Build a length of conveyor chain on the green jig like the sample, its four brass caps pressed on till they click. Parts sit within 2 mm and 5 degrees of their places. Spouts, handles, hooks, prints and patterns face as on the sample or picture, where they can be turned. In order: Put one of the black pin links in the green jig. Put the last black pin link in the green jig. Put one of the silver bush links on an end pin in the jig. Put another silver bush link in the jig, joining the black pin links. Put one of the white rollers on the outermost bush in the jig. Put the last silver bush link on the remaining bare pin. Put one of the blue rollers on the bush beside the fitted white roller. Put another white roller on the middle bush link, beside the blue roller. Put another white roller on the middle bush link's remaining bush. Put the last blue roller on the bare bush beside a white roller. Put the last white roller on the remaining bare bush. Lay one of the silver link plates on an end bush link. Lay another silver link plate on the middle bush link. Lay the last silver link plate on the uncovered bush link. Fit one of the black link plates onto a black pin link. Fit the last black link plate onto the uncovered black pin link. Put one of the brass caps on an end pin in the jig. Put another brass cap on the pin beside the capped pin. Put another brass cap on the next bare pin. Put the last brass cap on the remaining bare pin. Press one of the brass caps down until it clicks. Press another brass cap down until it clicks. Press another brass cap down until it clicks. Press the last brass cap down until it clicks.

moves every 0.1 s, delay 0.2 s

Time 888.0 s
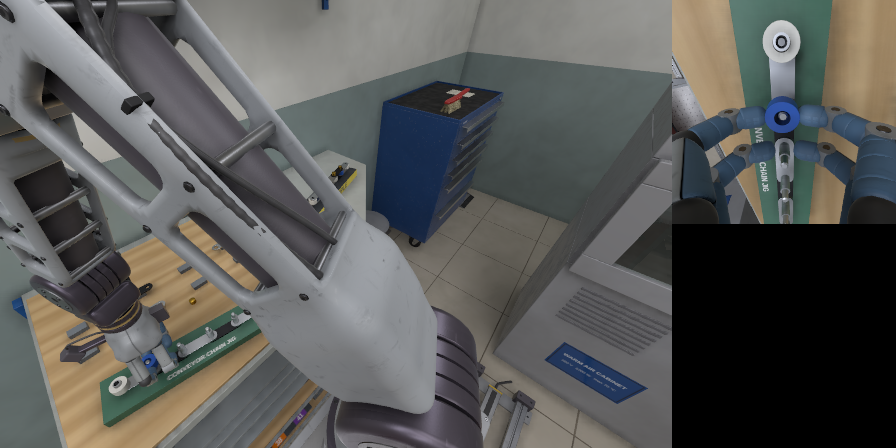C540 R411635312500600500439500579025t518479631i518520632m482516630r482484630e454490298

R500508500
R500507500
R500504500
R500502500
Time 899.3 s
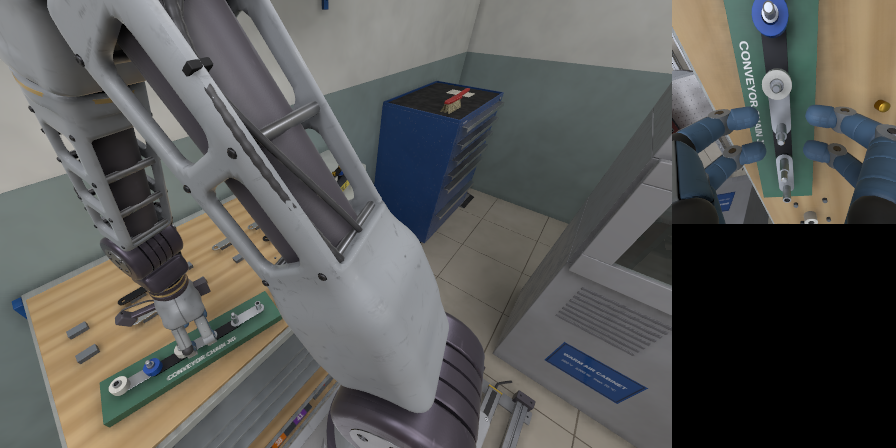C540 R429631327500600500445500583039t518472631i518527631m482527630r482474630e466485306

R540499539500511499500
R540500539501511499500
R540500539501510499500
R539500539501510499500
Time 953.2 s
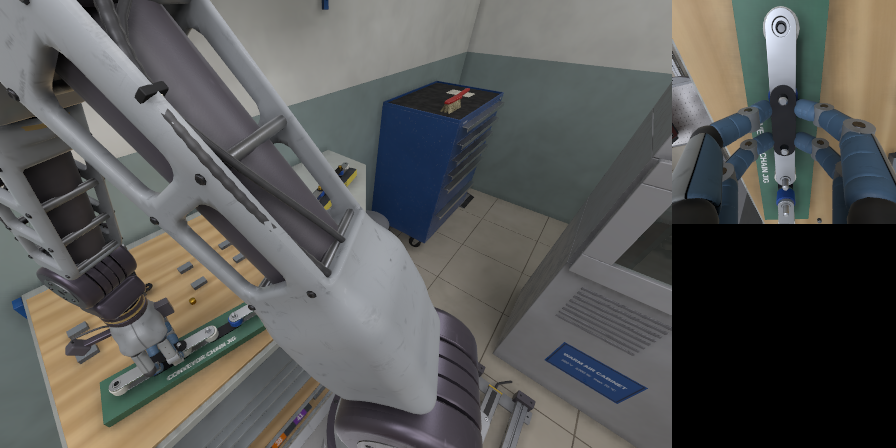C540 R413633313500600500439500579019t518482646i518517646m482517646r482482646e456488298

Rt500503499i500496499m500496499r500504499
R500500500t500499500i500501500m500501500r500499500
hold
R500499500t500499500r500499500
R500497500t500499500i500501500m500501500
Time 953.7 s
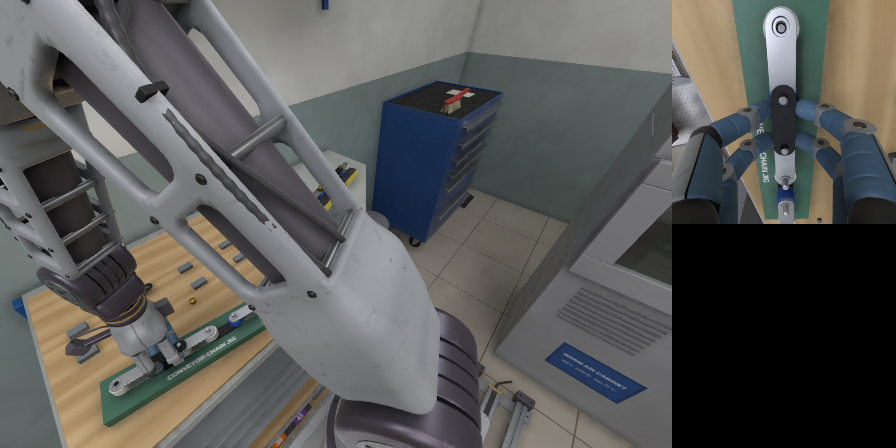C540 R413633313500600500439500579021t518481646i518519647m482519646r482481647e456488298

R500491500t500497500i500503500m500503500r500497500
R498485501t500495500i500505500m500505500r500494500
R491483509500499500500r500495500
R482485518500498500500i500503500
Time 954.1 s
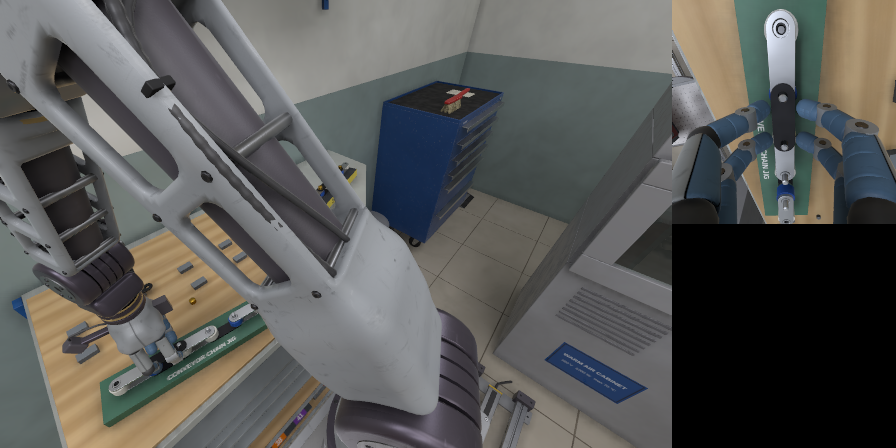C540 R413630313500600500439500579026t518479646i518521646m482521646r482479647e458487297

R473490527500497499500i500502500
R467494534500496499500
R463497538500496500500
R463498538500496500500m500501501
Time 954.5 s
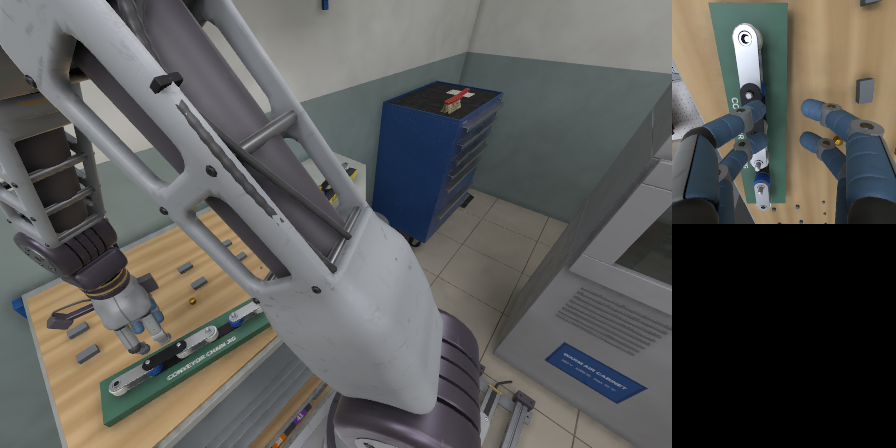C540 R405625322500600500436500577033t518475646i518525647m482524646r482475647e459487299

R462500537500496500500
R462502537500496501500
R463505537501496501500
R464509537501496500500
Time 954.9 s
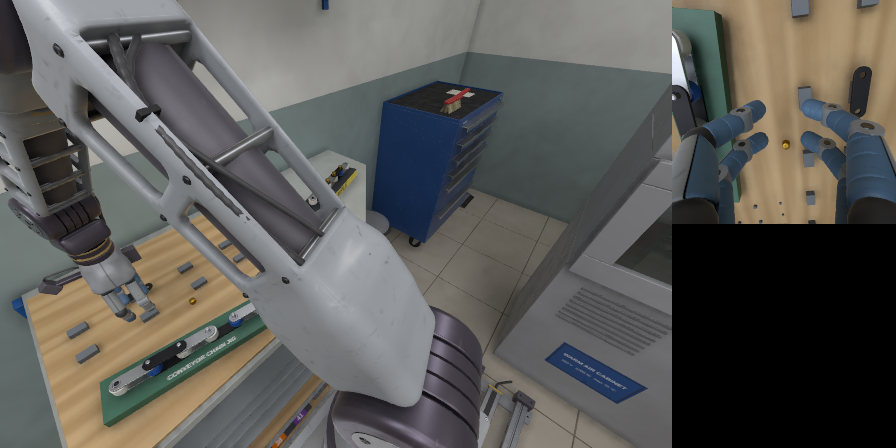C540 R387624340500600499431501572033t518475646i518525647m482525647r482475647e449498310

R467516533500496500500
R473522528500497501500
R483523518501498501500
R491520508501498501500
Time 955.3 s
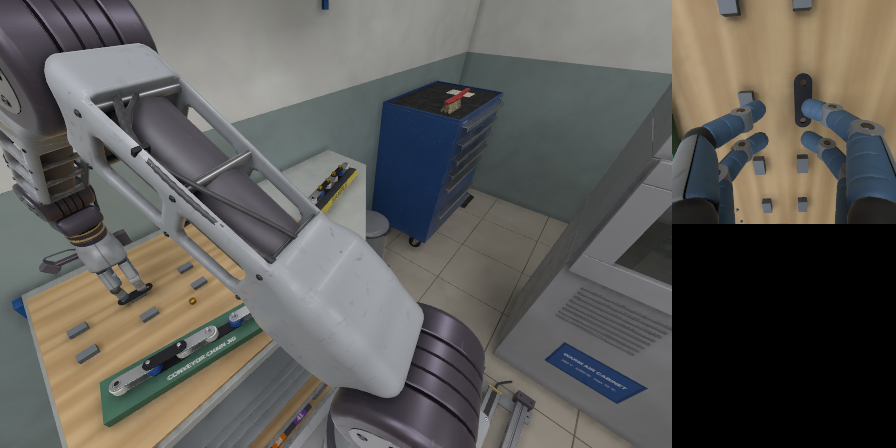C540 R374629353501600499428501569033t518475646i518525647m482525647r482475647e441508316

R497511502
hold
R500500500
hold
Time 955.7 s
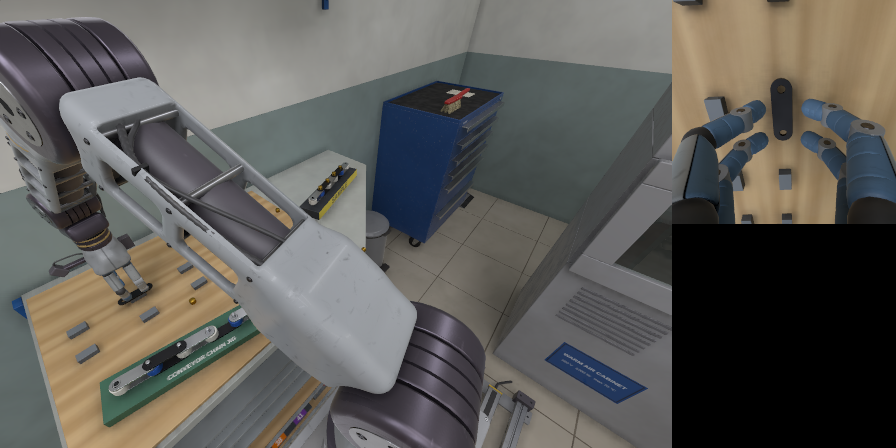C540 R371636356500600500426500567033t518475646i518525647m482525647r482475647e437517320

R500501500
R500507500
R500514499500499500500t500501500i500498500m500497500r500502500
R500516499t500505500i500495500m500494500r500506500
R500512500i500492500
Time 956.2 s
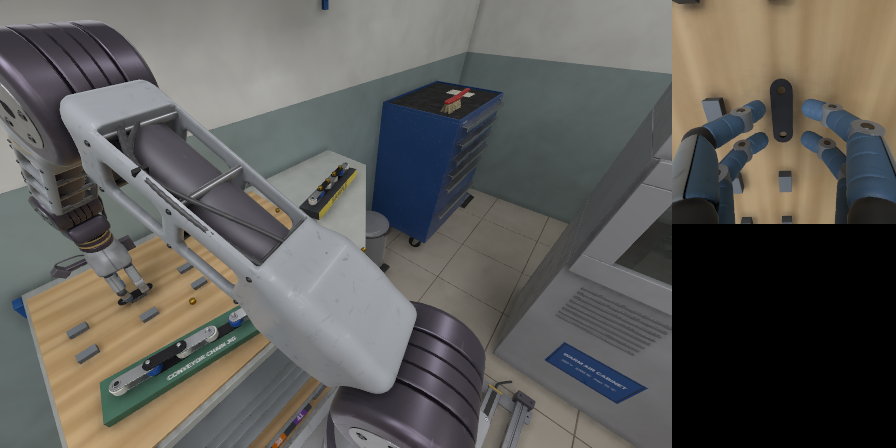C540 R371639356500600500426500567033t518476646i518525647m482525647r482475647e436518321

R500507500t500504500i500495500m500494500r500506500
Rt500504500i500495500m500494500r500506500
Rt500505500i500496500
Rt500501499i500497499m500496498r500504498
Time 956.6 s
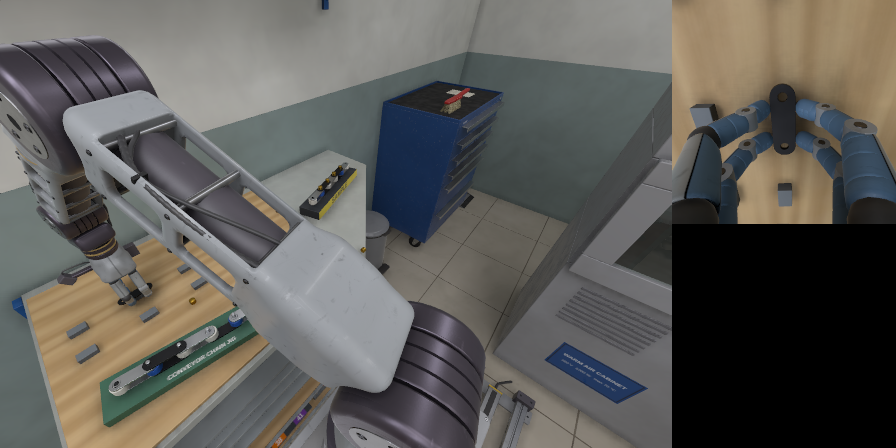C540 R371642356500600500425500567022t518481647i518519647m482519647r482481647e435520321

Rt500505498i500491497m500489496r500510496
Rt500509496i500484493m500483493r500516493
R500499500t500511496i500483493m500482493r500518493
R500493500
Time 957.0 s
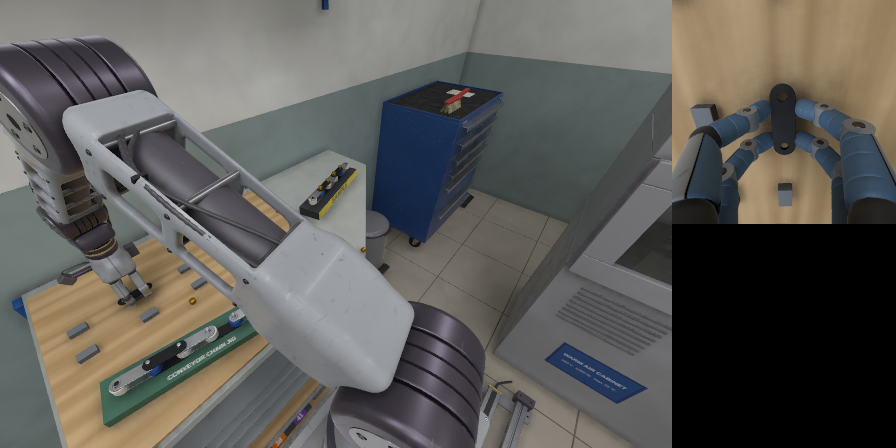C540 R371642356500600500425500567020t518481646i518518647m482518647r482482647e435520321

R501485500i500485494
R506474498500502500500
R513467495500503499500
R524467491500503499500
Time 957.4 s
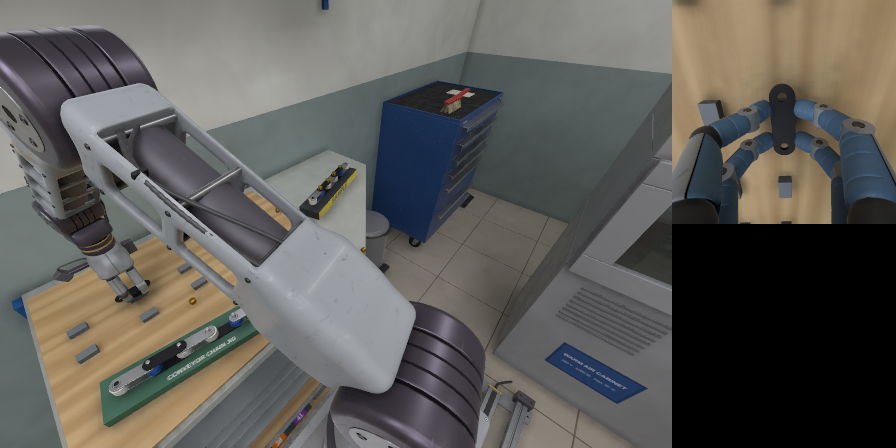C541 R372636356500600500426500567019t518482646i518517646m482517647r482482646e437516320

R533474487500503500500
R542481484500503500500
R547487482500503500500
R549492481499504499500
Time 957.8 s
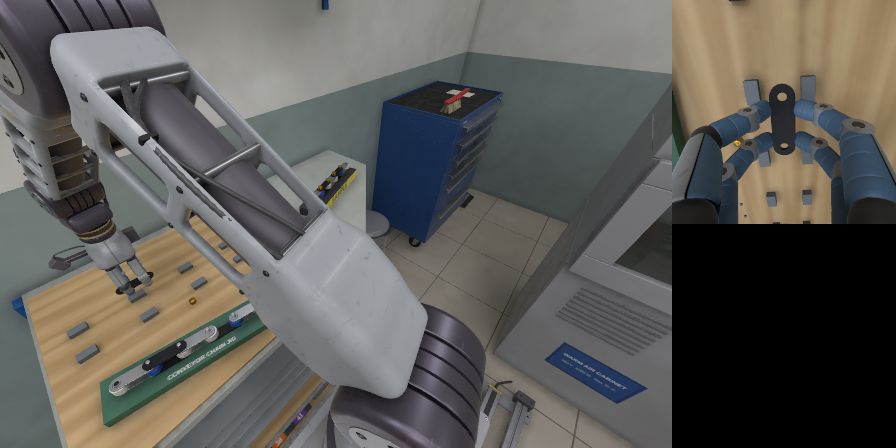C540 R382625352500600501429499570019t518482646i518517646m482517647r482482646e444505316

R550496480499504499500
R550499480500504499500
R550499480500504500500
R550501480500504500500
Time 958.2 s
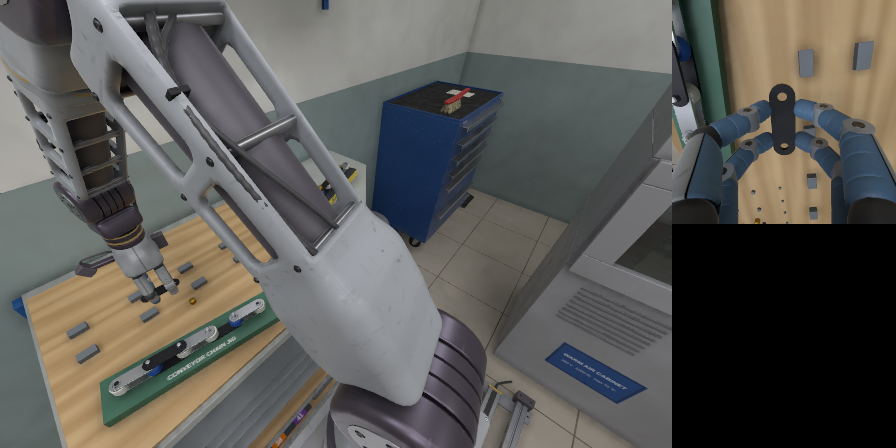C540 R403623343500600500433500574019t518482646i518517646m482517647r482482646e457492311

R550502481500503500500
R548504481500503499500
R544507483499503499500
R530511488499503499500
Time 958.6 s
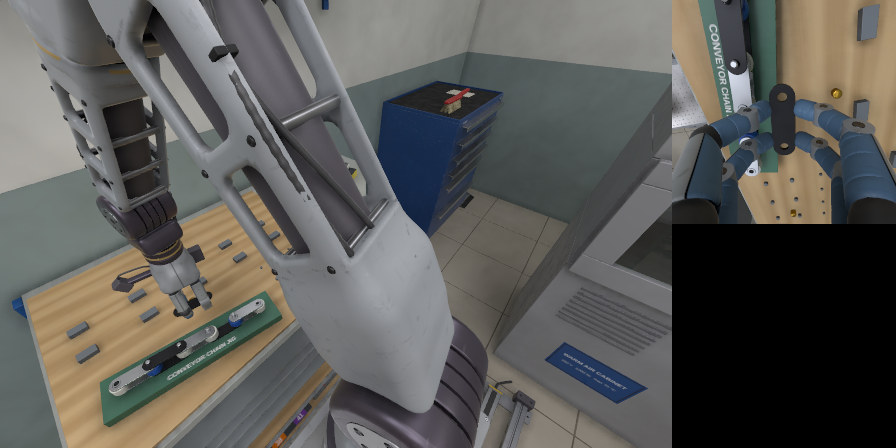C540 R424623335499600501437499577019t518482646i518517646m482517647r482482646e468484307

R516512494
R506508497
hold
R500500500
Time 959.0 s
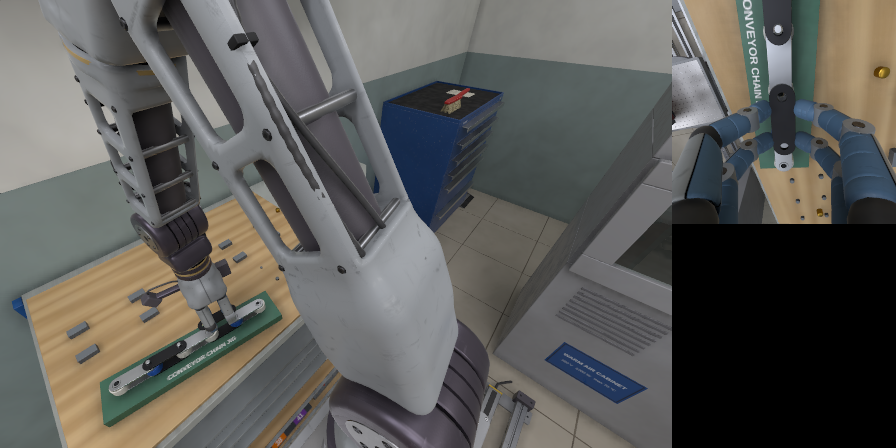C540 R436628330500600500440500580019t518482646i518517646m482517647r482482646e472482306

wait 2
R500503500500501500500
R500505500
R500506500
R500506500
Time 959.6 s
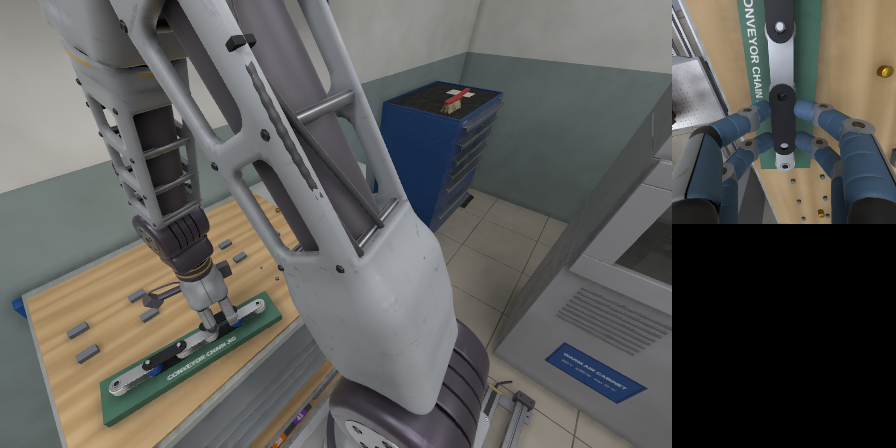C540 R436629330500600500440500580019t518482646i518517646m482517647r482482646e471482307

R500508500
R500508500
R500506500
R500504500
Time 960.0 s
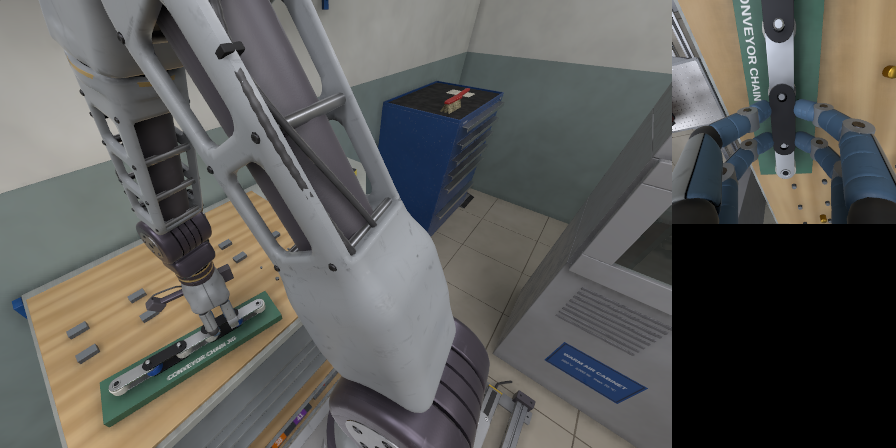C540 R436632330500600500440500580019t518482646i518517646m482517647r482482646e468484309

hold
hold
hold
Ri500486495m500484494r500517494
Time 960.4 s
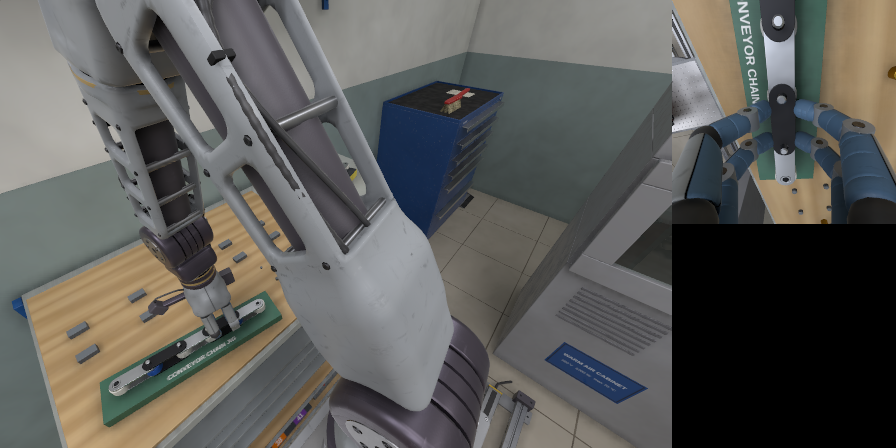C540 R436633330500600500440500580019t518482646i518517646m482517647r482482646e467485309

Rt500501501i500495500m500493499r500507499
Rt500482506i500517506m500516505r500484505
Rt500461505i500539506m500536505r500465505
Rt500453500i500548501m500547501r500454501
Rt500463495i500538496m500539496r500461496
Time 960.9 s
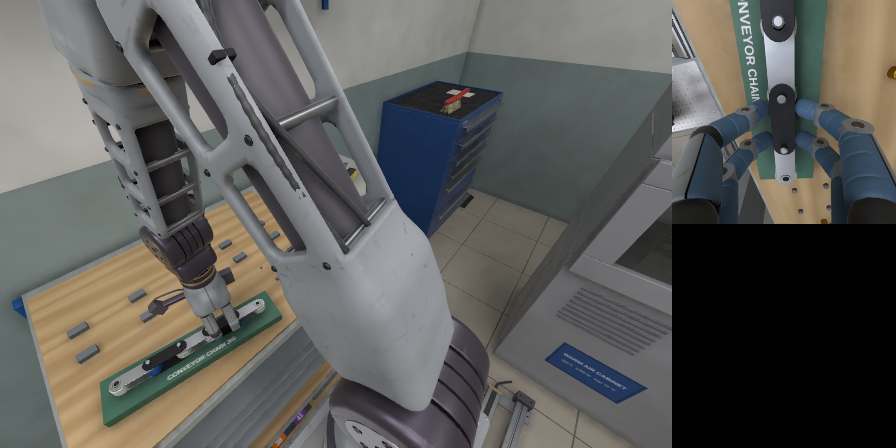C540 R436633330500600500440500580035t518473650i518524650m482523650r482476650e468485309

Rt500480495i500525494m500527494r500473494
Rt500493498
Rt500498499
Rt500498499
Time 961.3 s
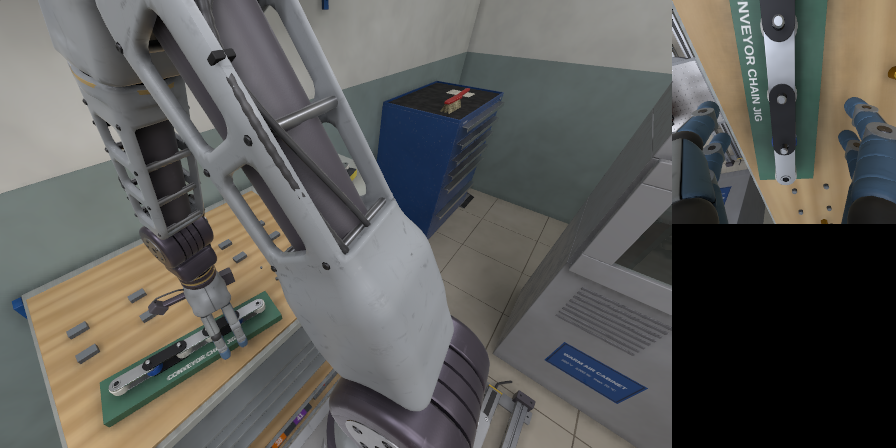C540 R436633330500600500440500580126t518428647i518572648m482571647r482429647e467485309

R500497500t500509500i500498500m500497500r500503500
R500490500t500514500i500494500m500493500r500507500
R501485508t500512500i500491500m500490500r500510500
R502485523t500507499i500490499m500490499r500511499
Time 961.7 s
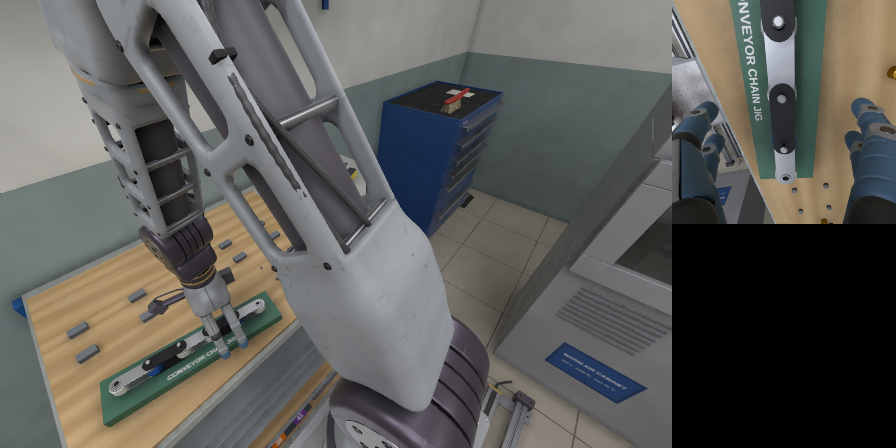C540 R436632330500600500440500580124t518432647i518572647m482572647r482429647e468484309

R504489538t500504499i500490499m500490499r500511499
R505493548t500504500i500490499m500490500r500511500
R506497553t500504500i500490500m500489500r500510500
R506498554501500500500t500505500i500490500m500489500r500511500
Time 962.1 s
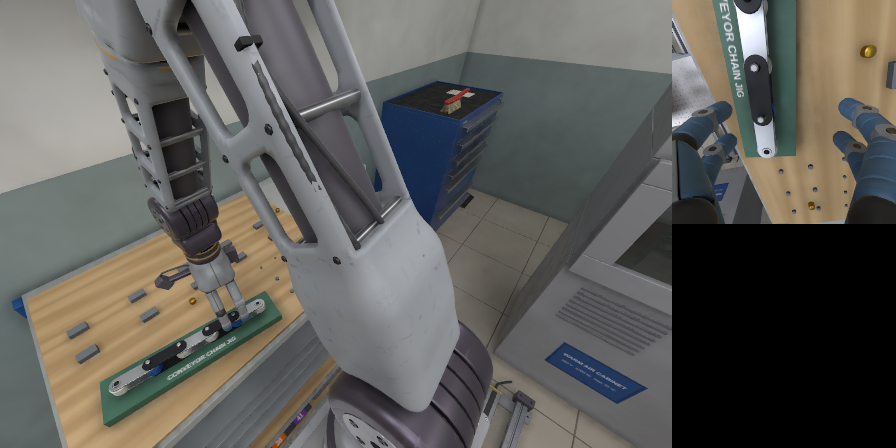C540 R437627342500600500440500580100t518443646i518559647m482558646r482442646e473483311

R506499554t500506500i500489500m500488498r500511497
R506500554t500507500i500488495m500488493r500512493
R506501555t500507500i500488490m500488489r500512489
R506500554t500508497i500489486m500489486r500511487
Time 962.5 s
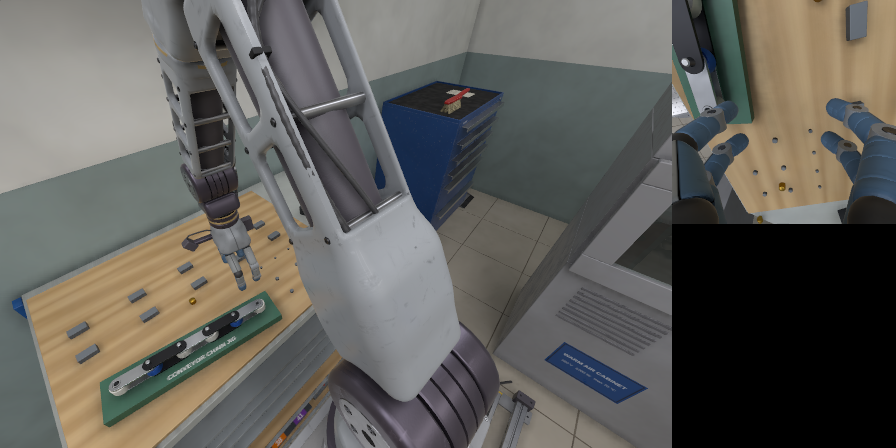C540 R440626367500600500440500580078t518451647i518545646m482542644r482458643e476488325

R505500554t500508493i500490488m500490490r500510490
R505500554t500508490i500490493m500490495r500510495
R506501554t500509488i500490498m500490499r500510499
R506501554501499500500t500510491i500494500m500495500r500505500
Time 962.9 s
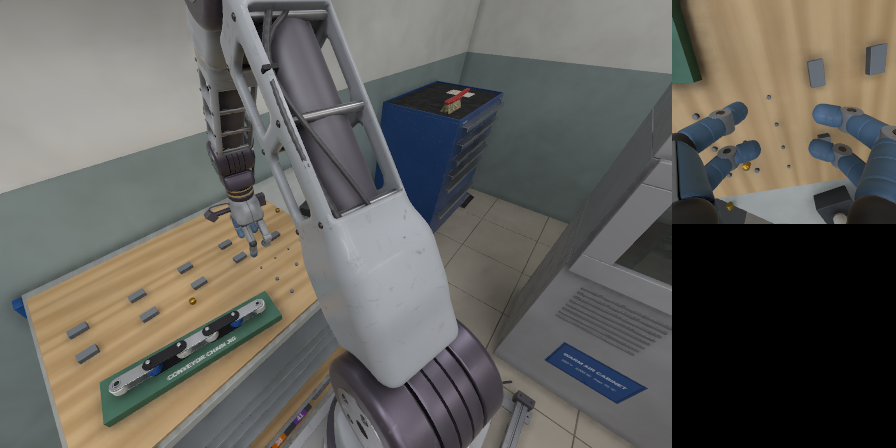C540 R442626391500600500440500580053t518461640i518530631m482529631r482472631e477494337

R506501554t500509494i500495500m500495500r500505500
R506500554t500508498i500496500
R506501554t500508499
R506503554
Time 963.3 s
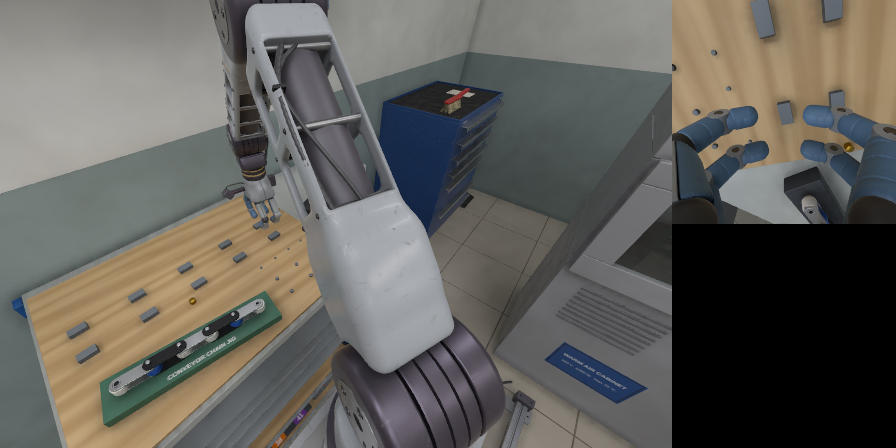C540 R445626411500600500439500580036t518472631i518524631m482522631r482478631e478501346

R506507553t500504500
R505511551t500500499i500496499m500496499r500503499
R505518547t500499500i500499500m500499500r500500501
R504525539t500499500r500501500
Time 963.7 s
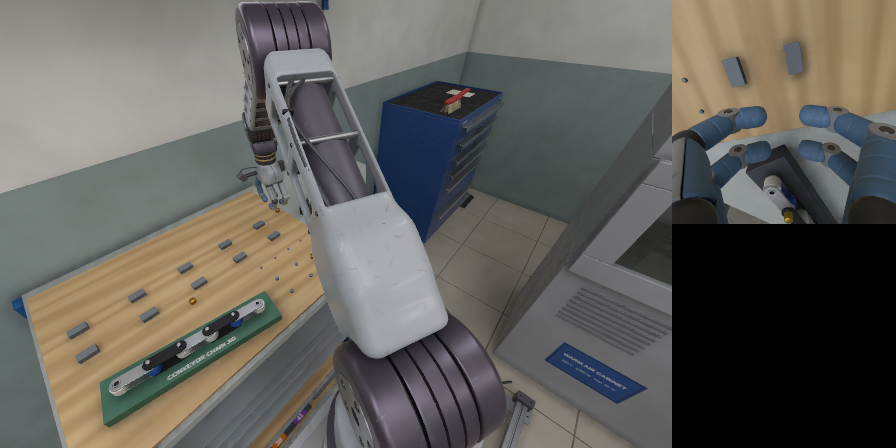C540 R447628433500600500439500580026t518479631i518521631m482521631r482480631e479514358

R503528527t500502500i500501500r500499500
R501525515t500502500m500501500
R501517506r500499500
R500509501
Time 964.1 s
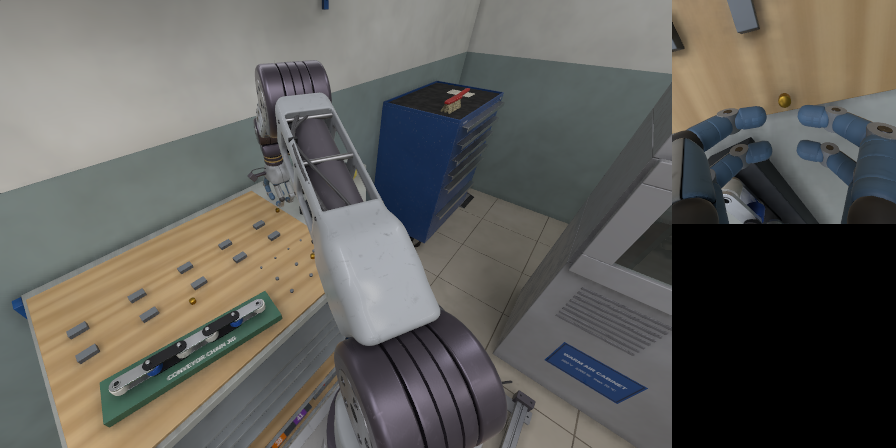C540 R449638448500600500439500580025t518479630i518520631m482520631r482480631e479532369

R500502500
hold
hold
R500507499
R499514498t500502500i500498500m500498500r500502500
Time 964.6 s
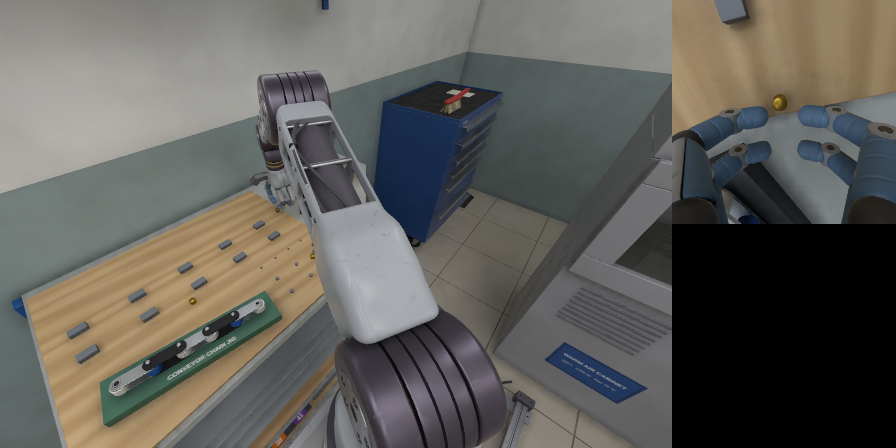C540 R449641449500600500439500580024t518480630i518520631m482520631r482480631e479536370

R499516498t500505500i500495500m500495500r500505500
R500512499
R500507500t500504500i500495500m500495500r500505500
Rt500503500i500495500m500495500r500505500
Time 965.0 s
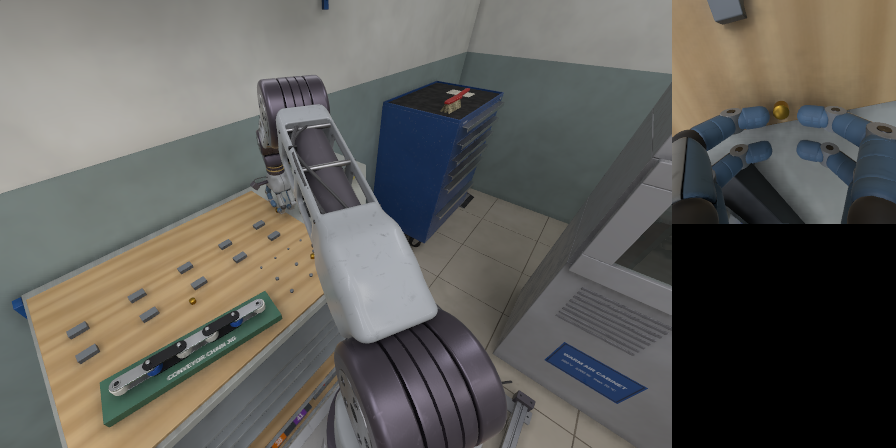C540 R449646448500600500439500580021t518482630i518519631m482519631r482481631e478538371

R500500500
Rt500498500i500499500m500499500r500501500
Rt500501499i500496498m500497498r500503498
Rt500504497i500492495m500494496r500506496
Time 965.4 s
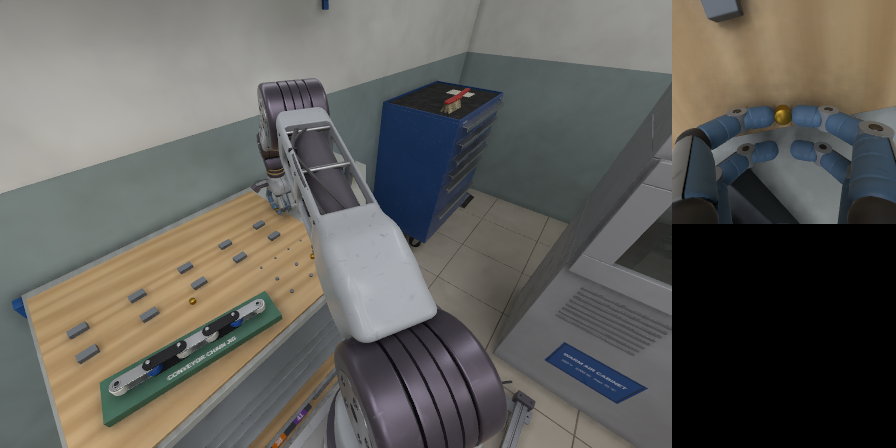C540 R449647448500600501439499580012t518485631i518514631m482512631r482488631e478539371

R500499500t500506496i500490494m500491494r500509494
R500492500i500492495m500493496r500507496
R500484499t500507497i500490496m500494498r500506498
R498472494
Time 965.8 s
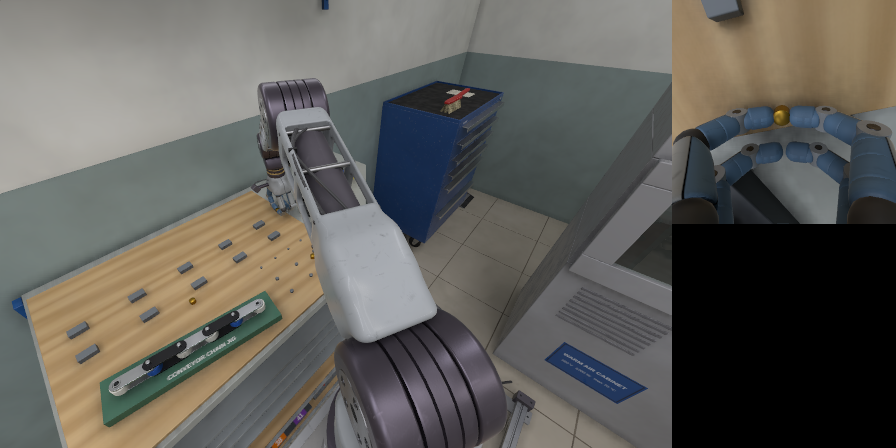C540 R449647448500600500439500580010t518485630i518512629m482507627r482492627e478539371

R496464487
R493463477t500506498i500491496m500496499r500504499
R491469467499500500500t500505498i500492496m500498499r500502499
R488477457t500503499i500494497m500499500r500501500
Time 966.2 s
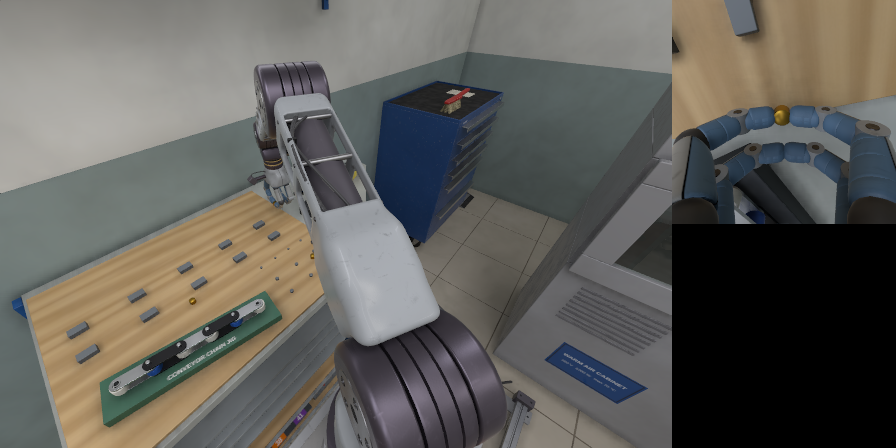C540 R448634444500600501439499580009t518486630i518512630m482506628r482494628e479526365

R487484451i500495498m500501501r500499501
R485491447t500502499i500497499m500502501r500498501
R485495447t500502499m500502501r500498501
R486498447t500501499i500498499m500502501r500498501
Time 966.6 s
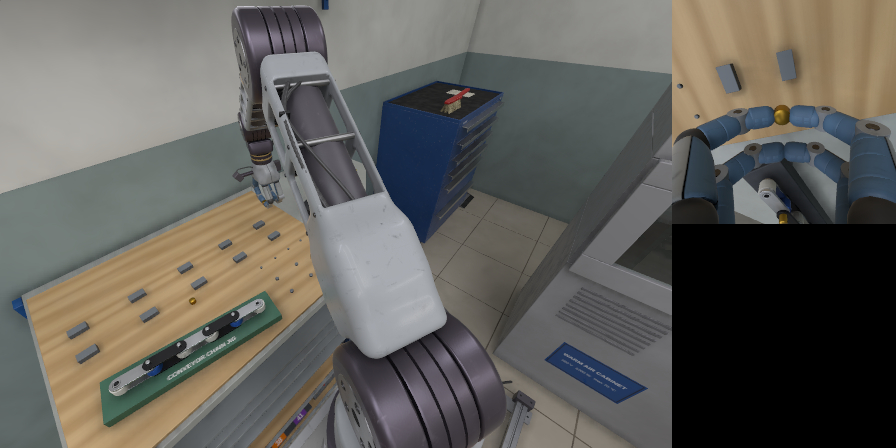C540 R443626426500600501439499580010t518486631i518512631m482507629r482493629e477510353

R486499447r500498501
R485500447
R485500447t500502499i500497498
R486500447t500503499i500495498m500499499r500502499
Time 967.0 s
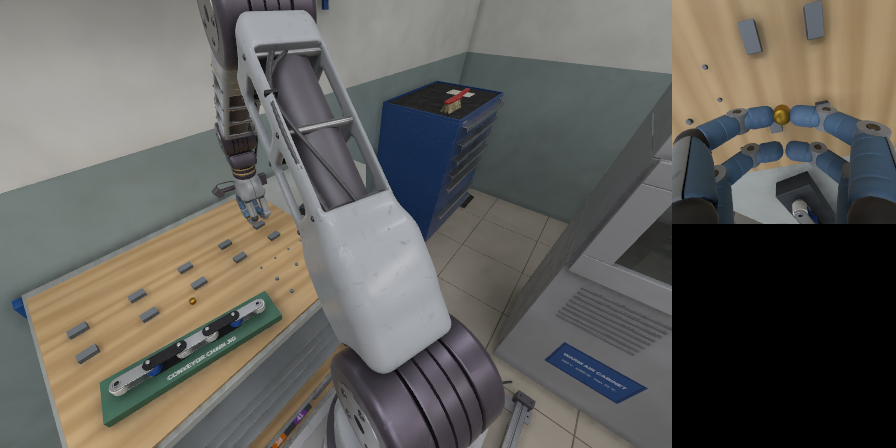C540 R437625406500600501439499580011t518485631i518513631m482509630r482491630e474502344

R486499447t500504498i500495497m500498498
R485500447t500505498i500493497m500496498r500504498
R485500447m500497499
R486500447499499500500
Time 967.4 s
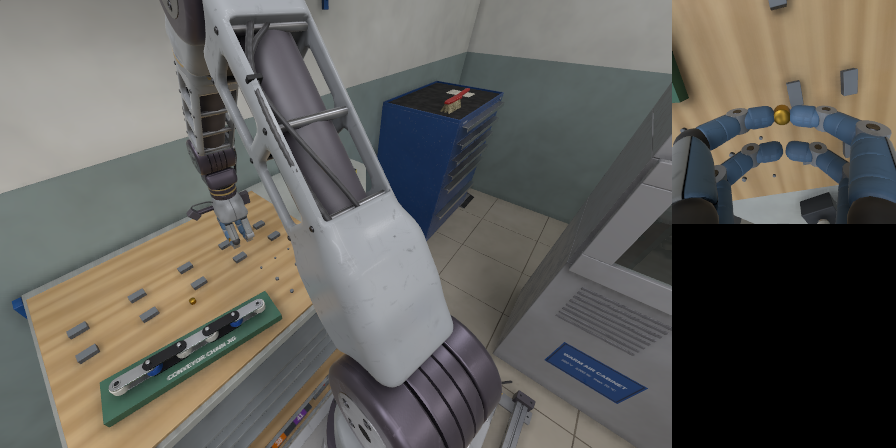C540 R430625380500600501439500580011t518486630i518512631m482508629r482492629e470493329

R486499447t500503499i500494498m500500501r500501500
R485500447i500495498r500500501
R485500446i500496498m500501501r500499501
R485500447t500502499
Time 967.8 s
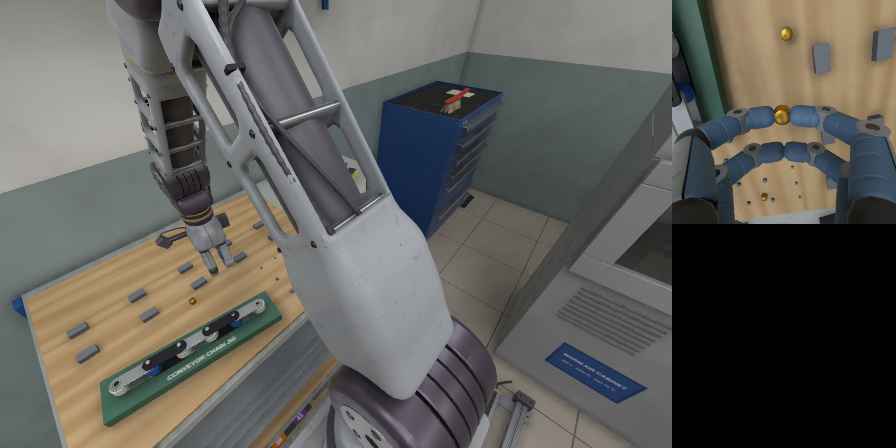C540 R425625361500600500439500579010t518486631i518512631m482507629r482493629e468489320

R486500447i500497498m500502500r500499500
R486501447r500499500
R486502447
R486505448i500497499m500501501r500499500
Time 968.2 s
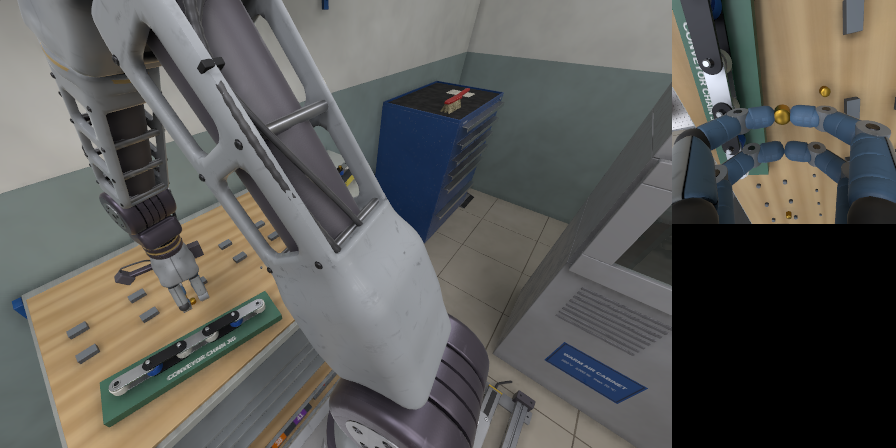C540 R418625335500600500439500579011t518486631i518513631m482508629r482492630e464486306

R487508453
R491511467
R495512482i500496498m500499500
R498508493
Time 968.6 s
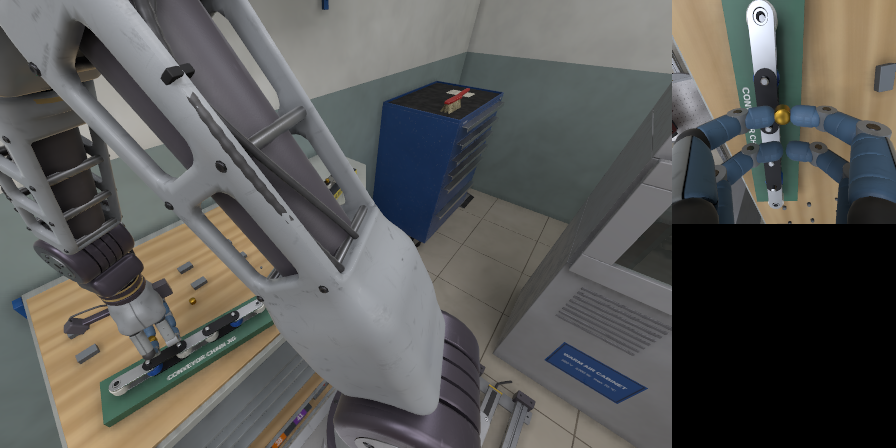C540 R412627316500600501439500579011t518486631i518513631m482509630r482491630e460486298

hold
Rr500501500
hold
hold
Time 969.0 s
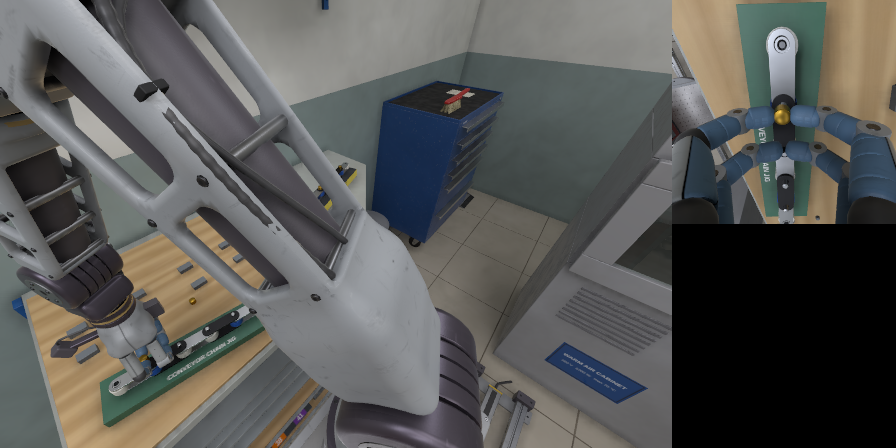C540 R411631311500600500439500579011t518486631i518513631m482509630r482491630e457487296

R500502501
R500505501
R500506501r500499500
R500506501i500497499m500501500
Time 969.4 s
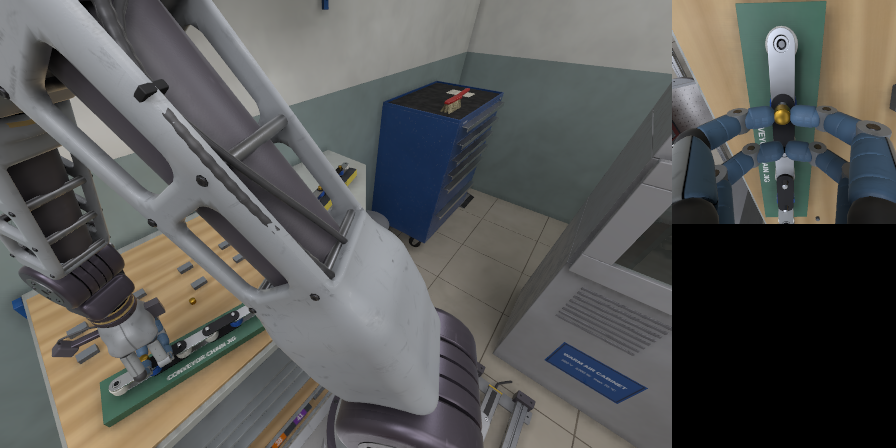C540 R411631312500600500439500579011t518486631i518513631m482508630r482492630e457488296

R500505500
R500504500
R500503500i500496498
R500503500m500499500r500501500
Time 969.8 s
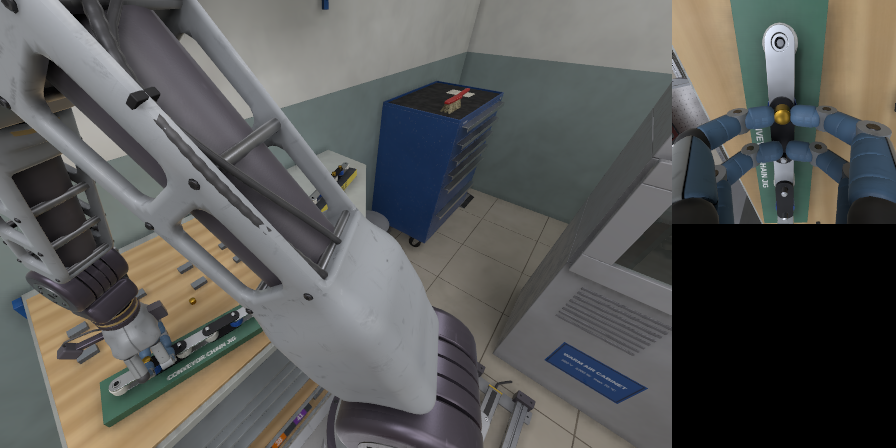C540 R411634312500600500439500579011t518486631i518513631m482509630r482491630e455489297

Rt500503499i500495498m500499499
Rm500498499r500502499
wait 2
Rt500502499i500497499
R500500500t500499500i500499500m500501500r500499500
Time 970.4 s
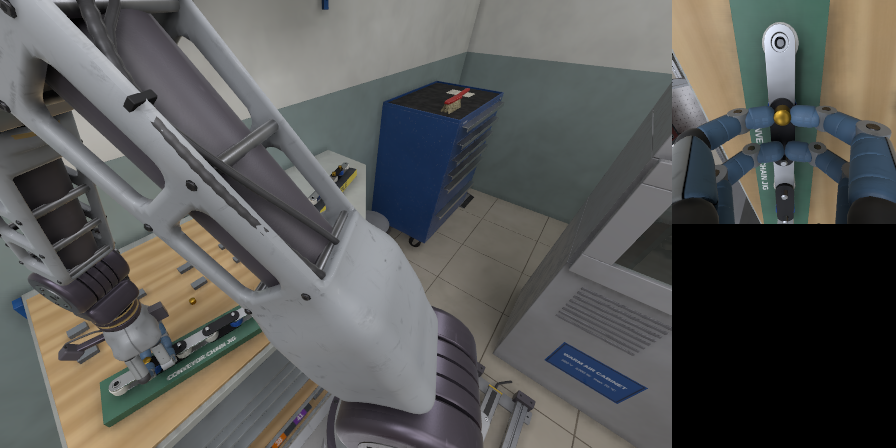C540 R411634312500600500439500579011t518485631i518513631m482508629r482492629e454489297

Ri500501500
Rt500499500m500502500r500498501
R500500500t500499500i500501500m500502500r500498501
R500497500500501500500t500499500i500502500m500503500r500497500
R500492502500502500500t500495500i500506500m500506500r500494500
R500488505500505500500t500499500i500501500m500504501r500496501
R500488515500510500500t500497500i500503500m500506501r500494501
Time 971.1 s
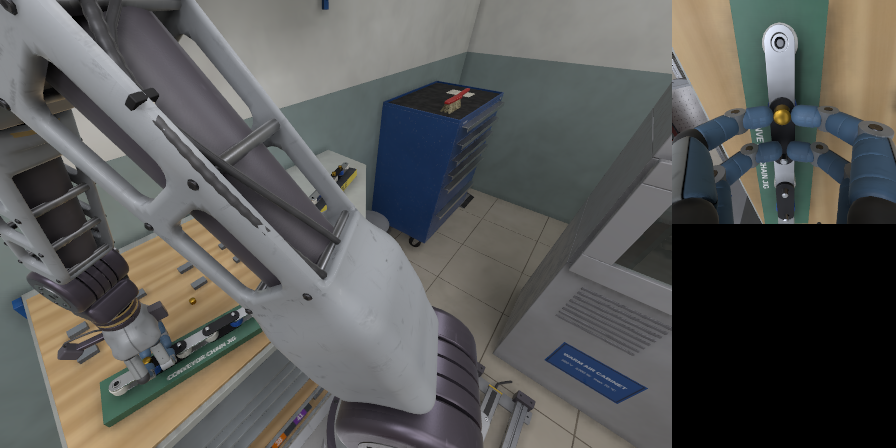C540 R411633312500600500440500580017t518483631i518515631m482511629r482489629e456489297

R500489525500515500500t500497500i500503500m500507501r500493501
R500493532500518500500t500498500
R500496534500519500500
R500499535500519500500
